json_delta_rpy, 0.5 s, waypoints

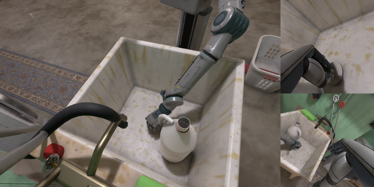R 432 0 666, 0 0 -100, 92 39 0, 93, tips 15 -10 122, 21 103 119, 4 105 123, -13 105 119, -28 101 98. L 643 295 38, 6 9 -99, -93 36 -2, 9, tips 16 -32 121, 21 -55 121, 4 -55 123, -12 -50 120, -28 -52 107. Camera 844 496 780, -33 -45 -83, -71 70 -10

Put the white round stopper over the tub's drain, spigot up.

{"right": {"position": {"x": 0.0, "y": 0.1, "z": 0.0}}, "left": {"position": {"x": -1.6, "y": 0.8, "z": -22.9}, "rotation": {"roll": 0.6, "pitch": 0.2, "yaw": 0.2}, "grip": 0.07, "thumb": {"thumb_x": 0.0, "thumb_y": -1.0, "thumb_z": 0.0}, "index": {"index_x": -0.1, "index_y": 0.5, "index_z": 0.1}, "middle": {"middle_x": 0.3, "middle_y": 1.7, "middle_z": -0.4}, "ring": {"ring_x": 0.0, "ring_y": 0.1, "ring_z": 0.0}, "little": {"little_x": 0.0, "little_y": -0.4, "little_z": 0.3}}}
